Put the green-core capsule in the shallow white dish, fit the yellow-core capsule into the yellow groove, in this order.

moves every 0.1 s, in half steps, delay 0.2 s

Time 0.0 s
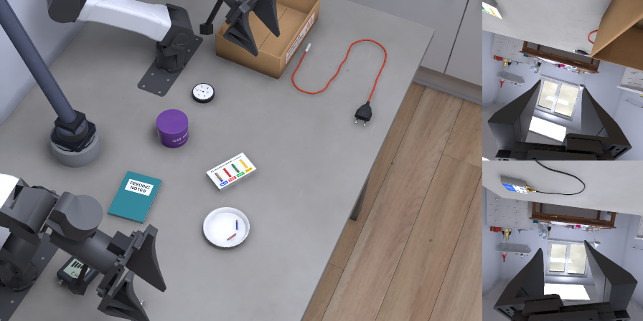C554 R468809394583543463526529592075 L517807542570542442560509579075

hold
L501500484506502503500
L505500457510504507483
L504500426519508512500
L505504405529506516482
L496512394537502519500
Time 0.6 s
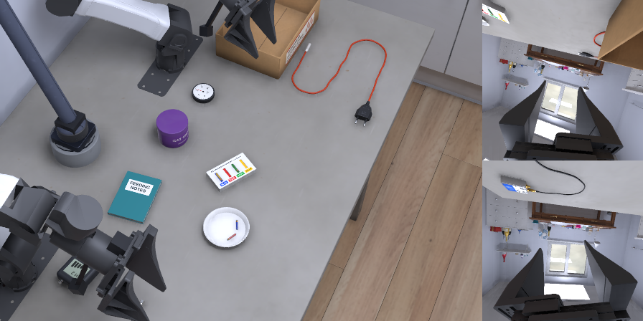C554 R468809394583543463526529592075 L516808535563546437567508573058

L484524393543498522482
L471534397546496522500
L458540402547496523491
L447544402546500522500
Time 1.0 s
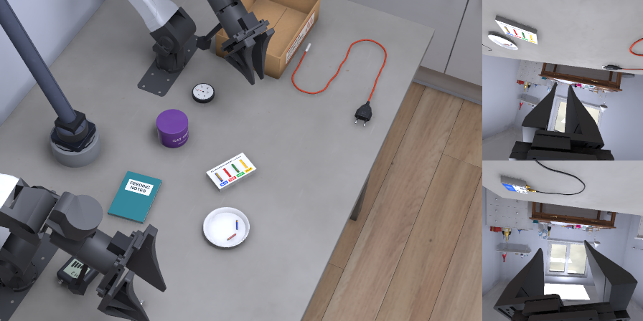C554 R468809394583543463526529592075 L509811512545566440578504563014

L439552405544504523500
L441558411539508523500
L450560419532508522500
L466558437522506518500
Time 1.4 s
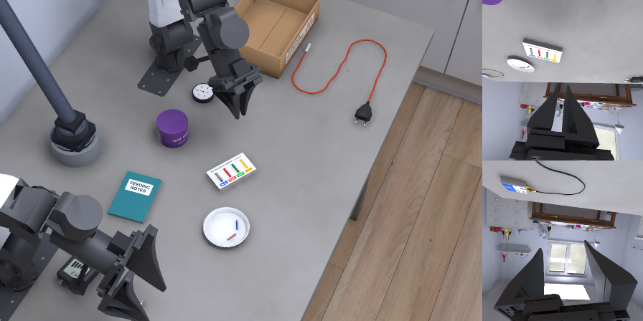C554 R468809394583543463526529592075 L500818496533582453582500557013

L481554459513504512500
L491540478
L498522487500500503500
hold
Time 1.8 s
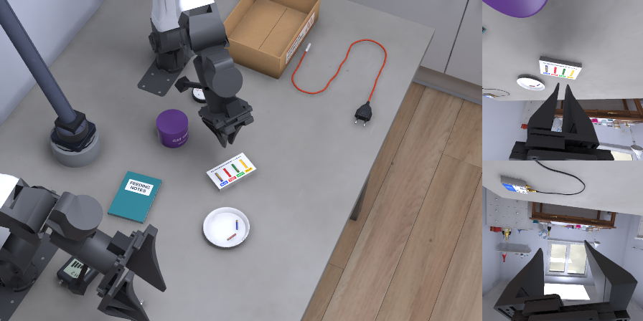C554 R468809394583543463526529592075 L496826490526588460584500554013

hold
hold
hold
L500502494
hold
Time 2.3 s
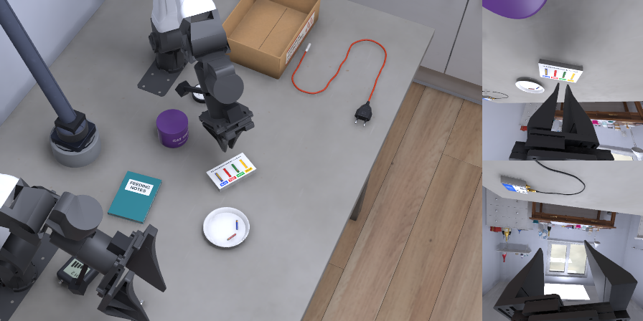C554 R468809394583543463526529592075 L496827490526588459584500554013

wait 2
L507512490499500501500
L515522484499502501500
L521534478
L523536473
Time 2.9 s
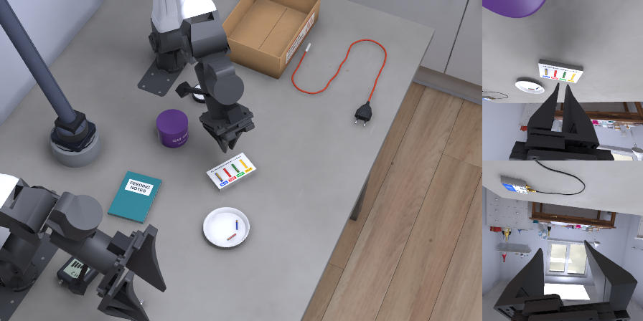C554 R468809394583543463526529592075 L497828489526588460584500555013

L522528468494504500500
L518516470
L514508474493502499500
L509500479
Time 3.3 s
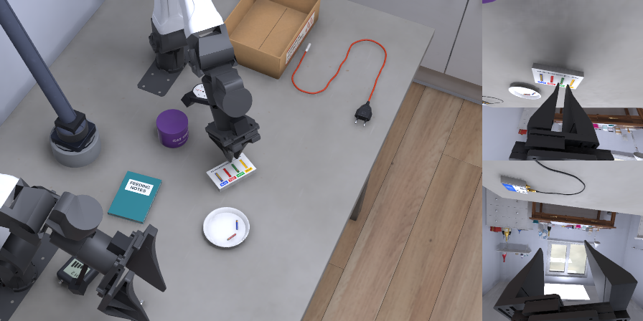C554 R468809394583543463526529592075 L500834487525589461584501555013

L507500484
hold
hold
hold
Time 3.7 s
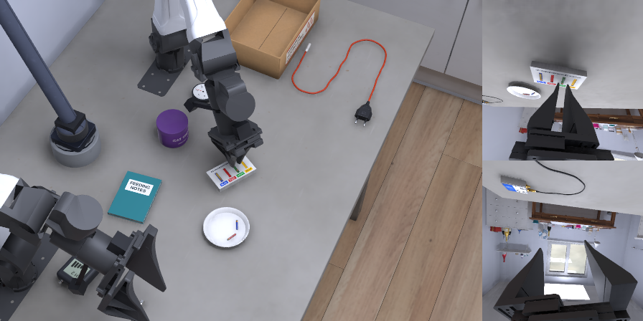C554 R468809394583543463526529592075 L501834485525588459584501554013

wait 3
L503504491
L504508490497502500500
L504510490
L504510490
hold
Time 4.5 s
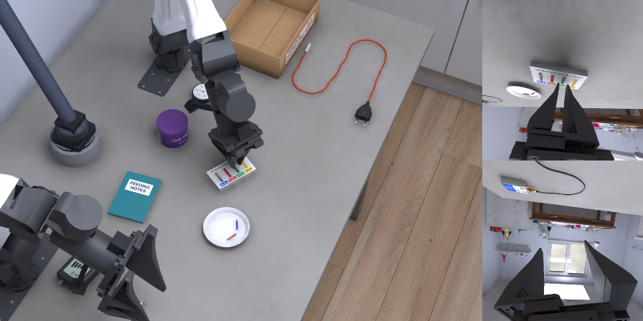C554 R468809394583543463526529592075 L501835485525588459584501554013

hold
L503502494
hold
hold
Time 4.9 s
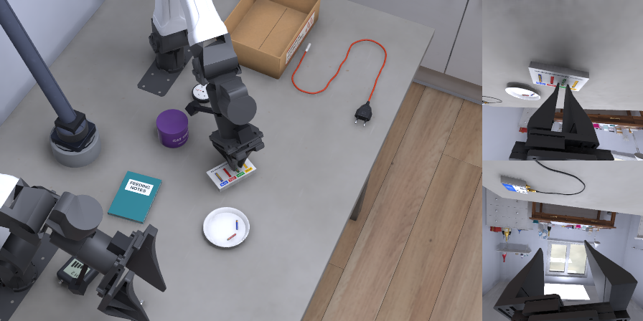C554 R468809394583543463526529592075 L501836484525588459584502554013

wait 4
L503502494
L503500491
L503500491497502500500
hold
hold
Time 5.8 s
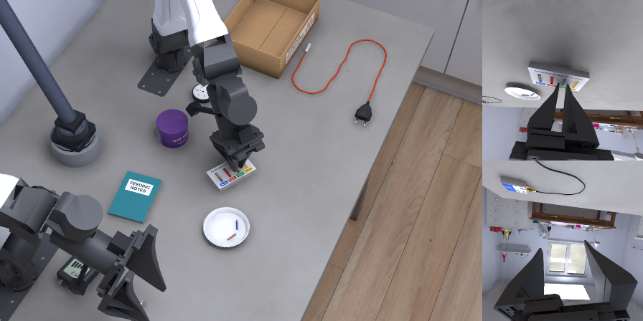C554 R468809394583543463526529592075 L501836484525588459584502554013

hold
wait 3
L501500496499502499497
hold
L501500496499502499497
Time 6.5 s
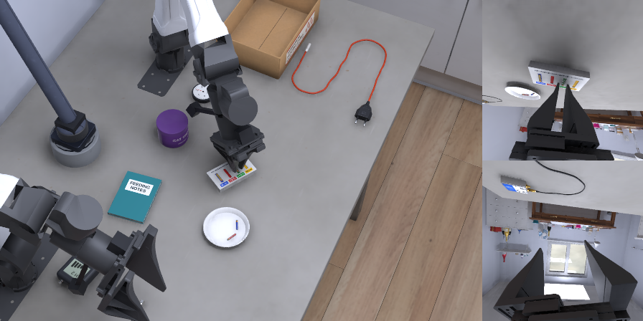C554 R468809394583543463526529592075 L501836484525587458584502554010

hold
L501500496499500499497
hold
hold
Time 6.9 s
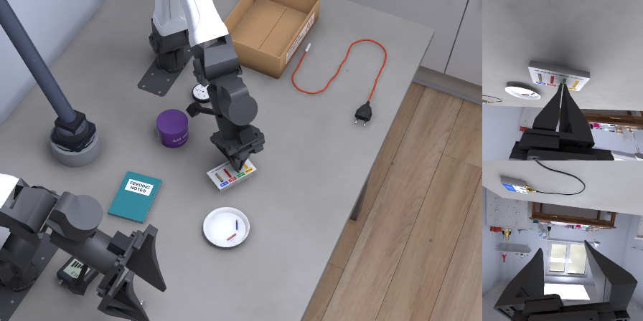C554 R468809394583543463526529592075 L501836483525587458584502554003

hold
L501480496499502499500
L498464490498502496507
L491452469498500496500
L480452445500498497500
L470468421500496497500
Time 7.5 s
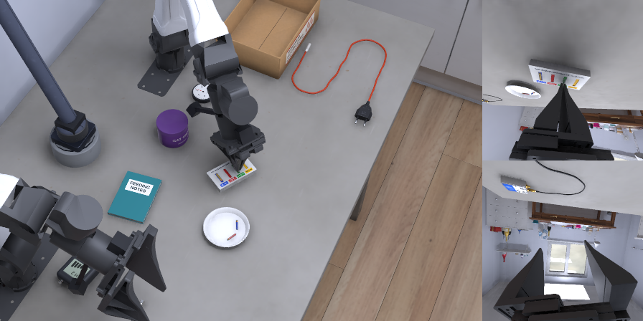C554 R468809394583543463526529592075 L501833482525586456584502553003

L465484403499494499500
L465498392497492497500
L469506385496492496500
L477516397496492496500
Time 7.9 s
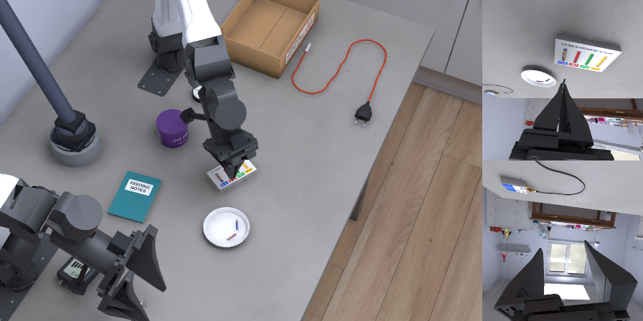C554 R468809394583543463526529592075 L497827469526585454586502552003

L485524417
L495528448
L502526469499494499500
L508518483499494499500
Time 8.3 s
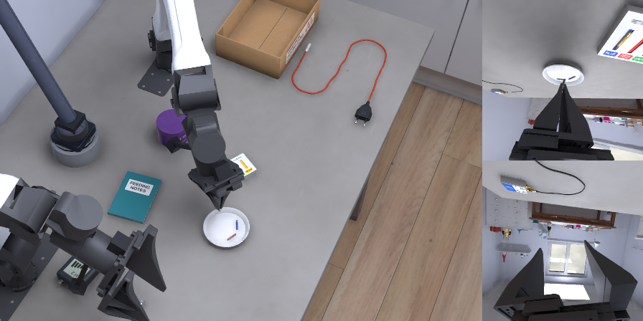C554 R468809394583543463526529592075 L492830454527584453585502552003

L513510490
hold
hold
hold
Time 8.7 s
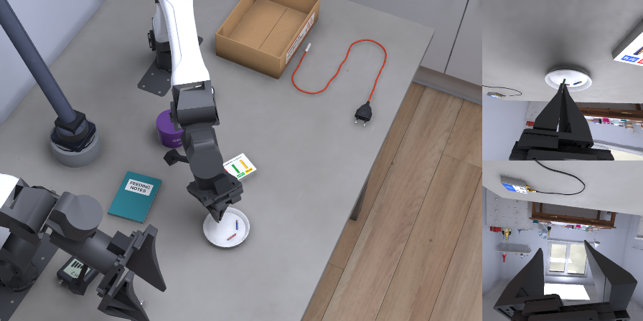C554 R468809394583543463526529592075 L493833452528584454584501554003

hold
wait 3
L507508493496496499500
L511516491
L513522490497498497500
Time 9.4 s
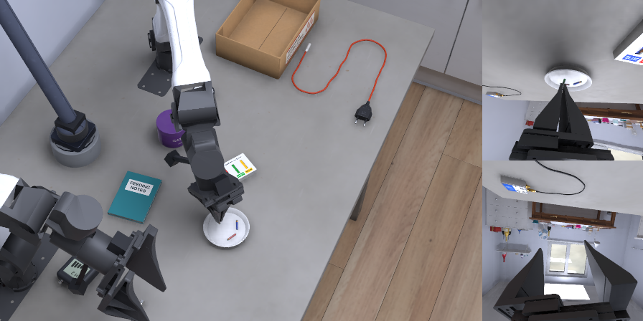C554 R468809394583543463526529592075 L493833452528584454584501554003

L513520490497500494500
L510512490497502494500
L508508491
hold
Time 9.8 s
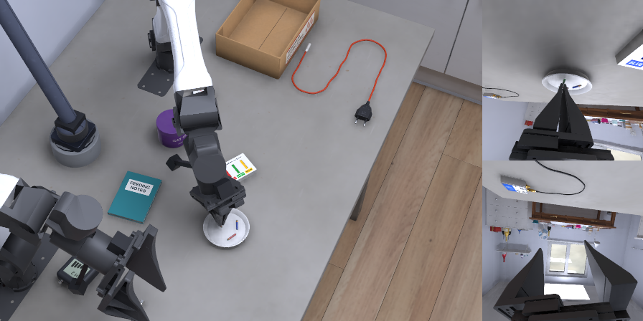C554 R468809394583543463526529592075 L494836451529584454584501555003

L506504494497502497510
hold
L504502498499500499500
hold
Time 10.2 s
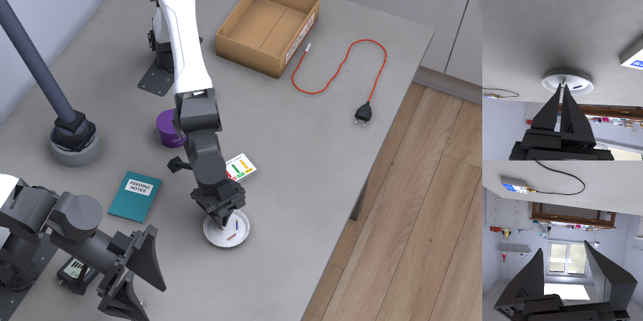C554 R468809394583543463526529592075 L494836450529583453584501554013

hold
L503500497
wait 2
L501478499500500500500
L500458503501502501500
L496444527504500504500
L491444558507500507500
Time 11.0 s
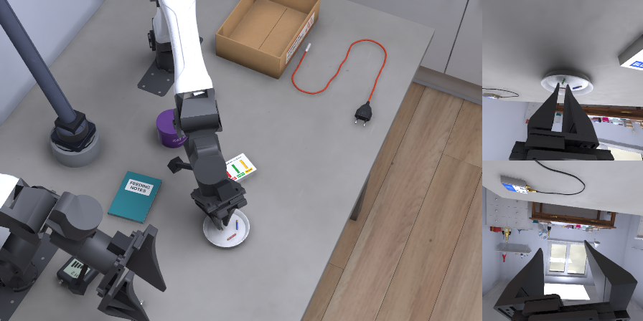C554 R468809394583543463526529592075 L494835450530583452584501554013

L485460599511502508500
L480478628516502510500
L476496638517504508500
L477508631516504510500
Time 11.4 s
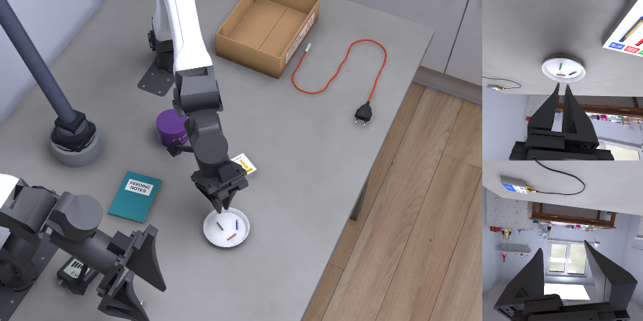C554 R468809394583543463526529592075 L494826461528584454584502555013

L482522605
L489530578
L494534547
L499530521500504503500
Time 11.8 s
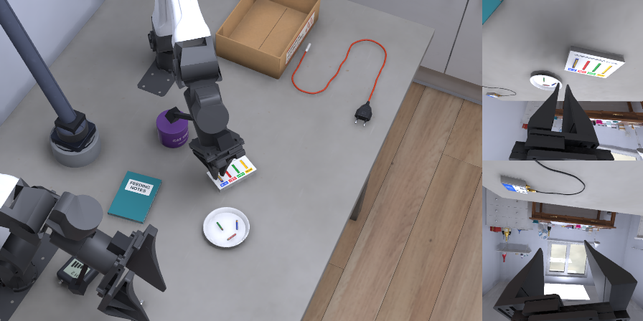C554 R468809394583543463526529592075 L492828477525588459584501555013

L501520501
L503512491496502502500
L503506489
L501502490497502500500
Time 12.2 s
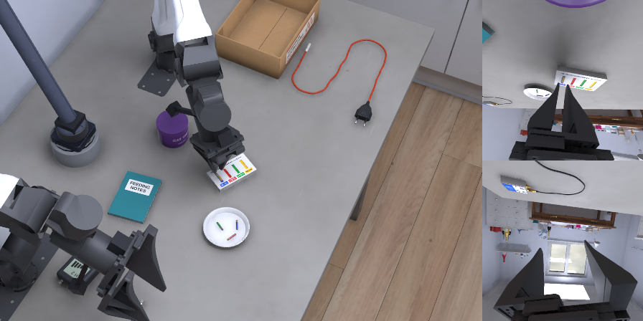C554 R468809394583543463526529592075 L492833480524589460584502554013

L501500493
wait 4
L508504489497500497500
L512508484498498496500
L515512481
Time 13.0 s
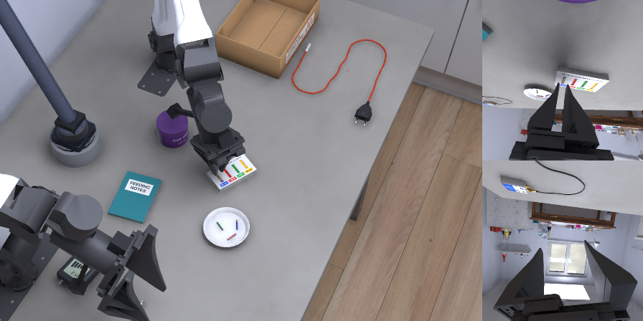C554 R468809394583543463526529592075 L492833480524589460584502554013

L514510483
L514506486
L511502488496500496500
hold
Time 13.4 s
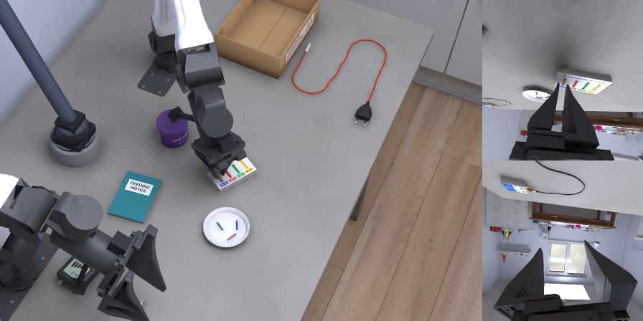C554 R468809394583543463526529592075 L493835479524589461584501555013

hold
hold
hold
hold
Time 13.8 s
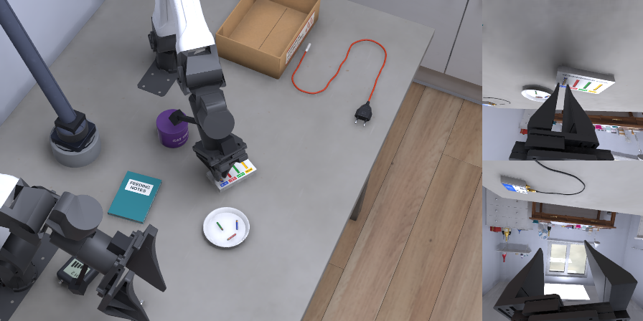C554 R468809394583543463526529592075 L493835478525588460584502555013

hold
hold
L501504499501500501500
L499506501503500503500
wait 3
